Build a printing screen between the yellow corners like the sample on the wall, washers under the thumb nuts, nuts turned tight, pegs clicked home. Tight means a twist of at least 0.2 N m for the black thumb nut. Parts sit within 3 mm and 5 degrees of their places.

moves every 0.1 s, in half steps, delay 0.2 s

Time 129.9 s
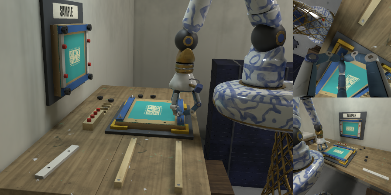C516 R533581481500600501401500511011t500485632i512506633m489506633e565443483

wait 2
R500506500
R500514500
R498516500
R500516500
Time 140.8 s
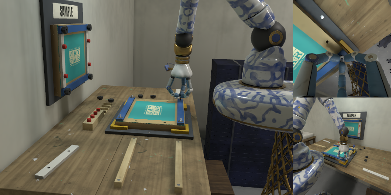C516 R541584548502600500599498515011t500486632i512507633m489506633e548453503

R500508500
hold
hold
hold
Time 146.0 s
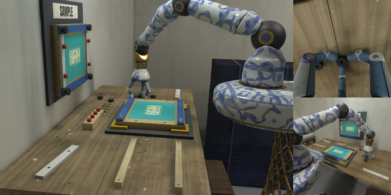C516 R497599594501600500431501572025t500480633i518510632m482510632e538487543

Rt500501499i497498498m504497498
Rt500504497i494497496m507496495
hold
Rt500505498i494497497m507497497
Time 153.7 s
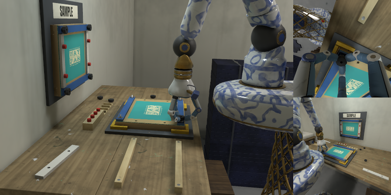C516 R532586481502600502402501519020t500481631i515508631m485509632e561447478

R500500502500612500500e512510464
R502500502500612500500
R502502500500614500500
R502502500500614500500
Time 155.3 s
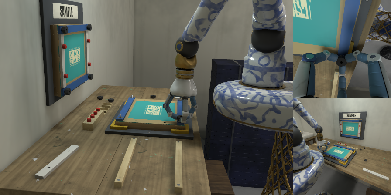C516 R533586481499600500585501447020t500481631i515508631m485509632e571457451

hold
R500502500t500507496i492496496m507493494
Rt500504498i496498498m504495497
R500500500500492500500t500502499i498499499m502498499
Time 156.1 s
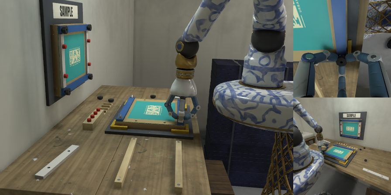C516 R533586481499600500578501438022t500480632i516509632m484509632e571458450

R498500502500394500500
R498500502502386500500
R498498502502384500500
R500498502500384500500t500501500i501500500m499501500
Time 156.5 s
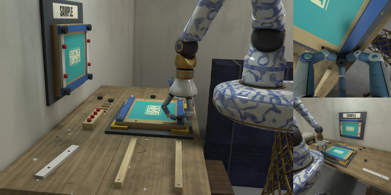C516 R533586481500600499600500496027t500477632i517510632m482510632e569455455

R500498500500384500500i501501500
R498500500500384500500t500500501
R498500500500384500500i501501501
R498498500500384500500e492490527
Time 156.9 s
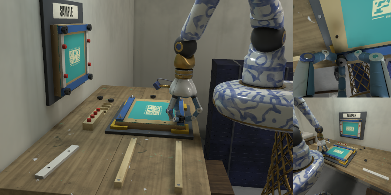C516 R533586481501600500566499575028t500478632i518510632m481511632e566452462

R500498500500384500500
R500500498500386500500
R500500500500386500500
R500498500500384500500
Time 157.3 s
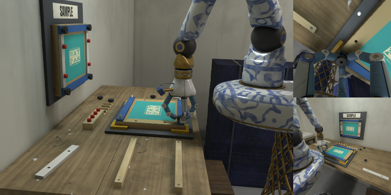C516 R533586481501600501484499599029t500477633i519511633m480511633e564449469

R500498498500384500500
R500500500500384500500
R500500500500386500500
R500498500500386500500
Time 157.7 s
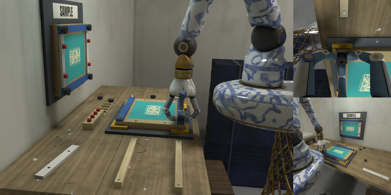C516 R533586481501600502420500560029t500477633i519511633m480511633e562447476

R502498498500384498500
R502500500500384498500
R500500500500386500500
R502500500500386500500
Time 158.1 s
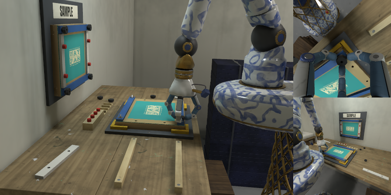C516 R533586481500600501406501466029t500477633i519511633m480511633e560446483

R502498500500386500500
R500498502500386500500
R502500502500384500500
R502500502500384500500
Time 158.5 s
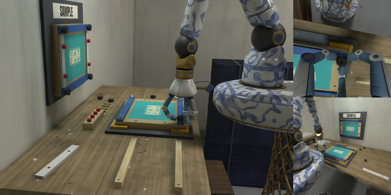C516 R533586480500600501466501406029t500477633i519511633m480511633e558446489

R500500502500386500500
R500500502500386498500
R500498500500386498500
R500498500500386500500e494504528
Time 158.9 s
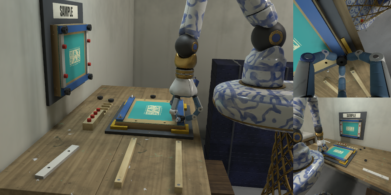C516 R533586481500600500551500414029t500477633i519511633m480511633e556446497

R500500502500384500500
R500500502500384500500
R498500502500384500500
R500500500500384500500
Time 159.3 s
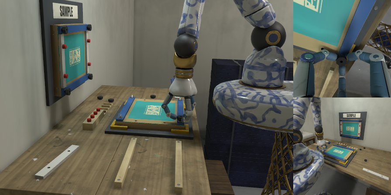C516 R533586481501600500599499485029t500477633i519511633m480511633e554448504

R500500500500390500500
R500498502500408500500
R500498502500430500500
R500500500500462500500
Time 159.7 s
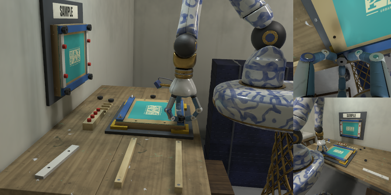C516 R533586481501600500575499566029t500477633i519511633m480511633e552451513

hold
hold
hold
R500500500500502500500t500505500i496497500m504498500
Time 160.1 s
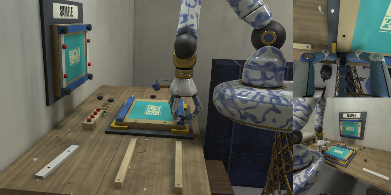C516 R533586481501600501550499587029t500477633i519511633m480511633e551452516

R500500500500506500500
R500498500500512500500t500502500i496497500m504498500
R500498500500524500500i499500500m501500500
R500500500500548500500t500503498i495498497m504497497
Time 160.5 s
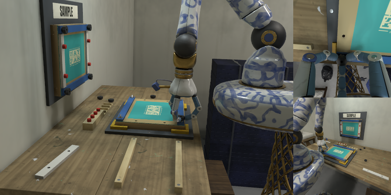C516 R533586481501600501553499585023t500480633i517509633m483510633e551452516

R500500500500572500500t500507496i491496494m508494494
R502500500500594500500t500509494i488494491m511492491
R502498500500608500500m510493493
R502498500500612500500t500508495i490494493
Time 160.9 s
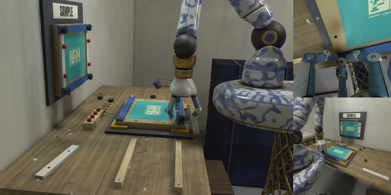C516 R533586481502600500583498555021t500481632i515509632m484509632e552451513

R500498500500614500500
R500500500500614500500
R500500500500614500500
R500498500500614500500
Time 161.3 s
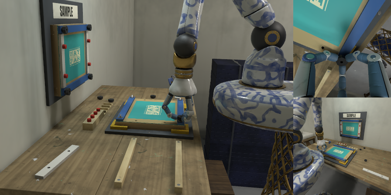C516 R533586481502600500596498473020t500481632i515509631m485509631e554448505

R500498500500614500500
R500498500500614500500
R500500500500614500500
R500500500500614500500
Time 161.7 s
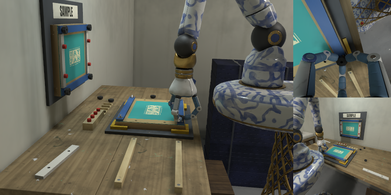C516 R533586481501600499542499409020t500481632i515509631m485510632e556447498

R500498500500614500500
R498498500500614500500m509492494
R498500500500614500500
R500500500500614500500
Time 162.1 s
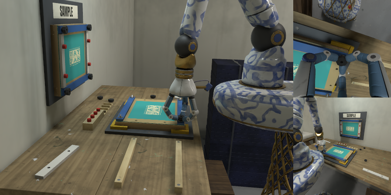C516 R533586481500600500467500405020t500481632i515509631m485510631e558446491

R500498500500614500500
R500498502500614500500
R500500502500614500500
R500500502500614500500
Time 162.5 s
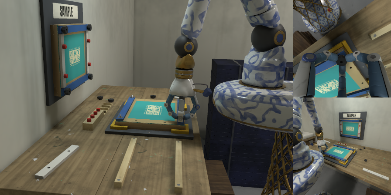C516 R533586481500600501403500475020t500481632i515509631m485509632e560446485

R500498502500614500500
R500498502500614500500
R500498502500614500500i491493494m508492493e512506462
R500500500500614502500
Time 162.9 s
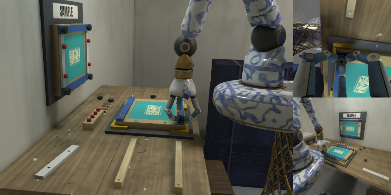C516 R533586481501600501418500558020t500481632i515509631m485509632e561447478

R500500500500614502500
R502498502500614500500
R502498502500614500500
R502500500500612500500
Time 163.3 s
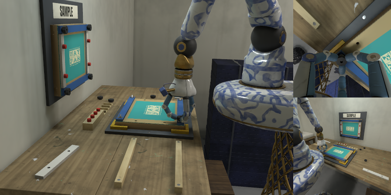C516 R532586482501600501492499600020t500481632i515508632m485509631e564449471

R502500500500612500500
R502500500500614500500e516518455
R502498500502614500500
R502498500502614500500
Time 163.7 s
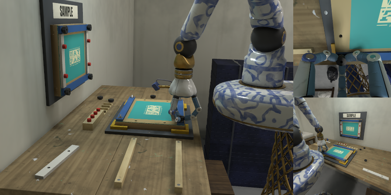C516 R533586482501600501570499571020t500481632i515508632m485509631e566451463

R500500500500616500500
R500500500500616500500
R500500500500610500500
R500500500500592500500
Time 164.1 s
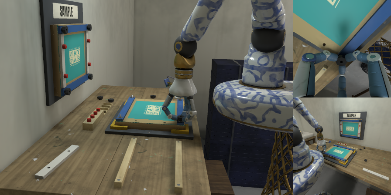C516 R533586481501600500600499491020t500481632i515508632m485509631e569455454

R500500500500570500500m508491494e511516477
R500498500500538500500
R500498500500512500500
hold
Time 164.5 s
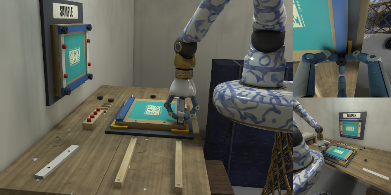C516 R533586481500600500576500435020t500480632i515508632m484508632e571459449

hold
R500498500500492500500t500507496i494495496m506494495
R500498502500482500500t500502499i498498499m502498499
R500500502500460500500t500499500i501500500m500501500
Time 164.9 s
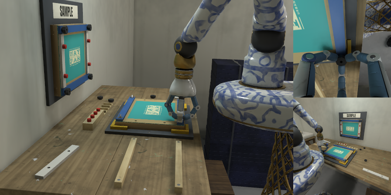C516 R533586481500600500575500434020t500480632i515508632m484508632e572460448

R500500500500438500500t500499500i501500500m499501500
R500498500500412500500t500498500i502500500
R500500502500394500500t500498500i502501500m498501500
R500500502500386500500i502500499
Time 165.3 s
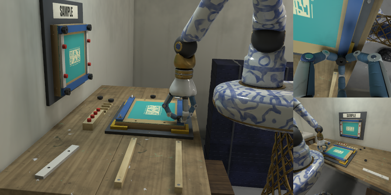C516 R533586481501600500594499466024t500478632i516509632m483509632e571458450

R500498500500384500500t500499499
R500498500500384500500
R498500500500384500500t500501500i502501501m499501500e488486529
R498500500500384500500
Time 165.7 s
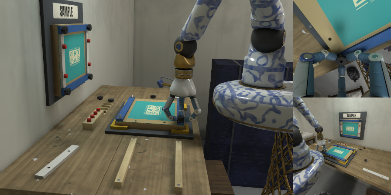C516 R533586481501600501592499539027t500477632i518510632m481509632e568453458

R500500500500384500500
R500498502500384500500i501501500m500501500
R498498502500384500500
R500498498500384500500i500501500
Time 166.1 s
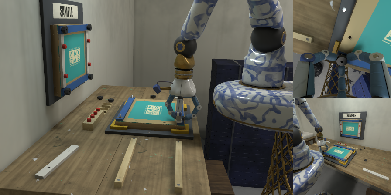C516 R533586481501600501517498598029t500478632i519510632m480510632e565450465

R500500498500386500500
R500500500500386500500
R500500500500384498500
R500498500500384498500
